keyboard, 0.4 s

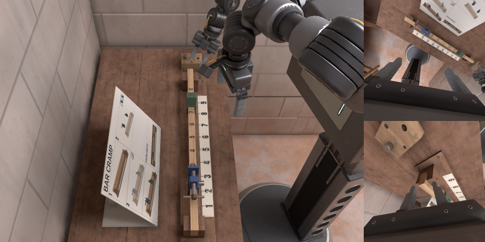R 71 1118 1155, -39 87 -29, 87 26 -41, 41. L 129 740 639, 0 100 0, -30 0 95, 110. Base. Camera 1251, 0 80 60, 100 -1 0

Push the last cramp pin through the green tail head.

R> a32 r3 w69 k4 e12 l9
